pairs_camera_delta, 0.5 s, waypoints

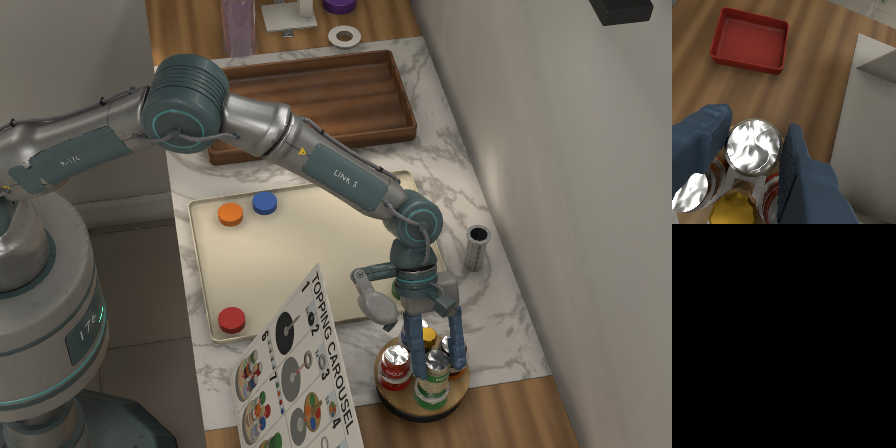R 137 225 1721, 10 94 32, -97 17 -19, 45. Base. Camera 1589, 3 -65 -76

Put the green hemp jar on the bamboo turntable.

position x=+0 y=+14 z=+17 rotation rx=-0.3 ry=+0.4 rz=-0.4 grip=-6 | base forward=+0 left=+0 turn_left=+0.0
